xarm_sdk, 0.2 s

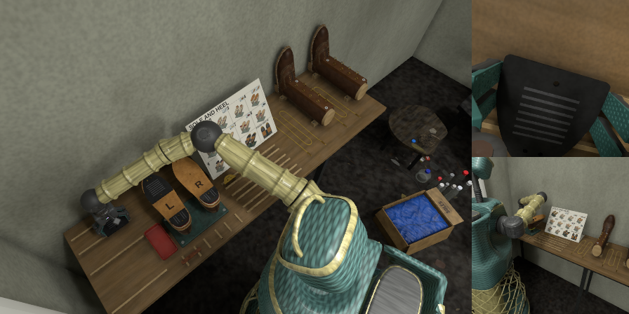R 851 135 20, 0 1 -100, 31 95 1, 103. Base. Camera 125 256 1299, 30 -44 -84, -85 -53 -3
arm.set_servo_cartesian([851.0, 134.6, 20.2, 179.5, -0.1, 161.8])
arm.set_gripper_position(783)
base.move(0.0, 0.0, 0.0)

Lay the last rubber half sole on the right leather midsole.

arm.set_servo_cartesian([847.6, 128.6, 52.6, 179.4, -0.1, 161.8])
arm.set_gripper_position(717)
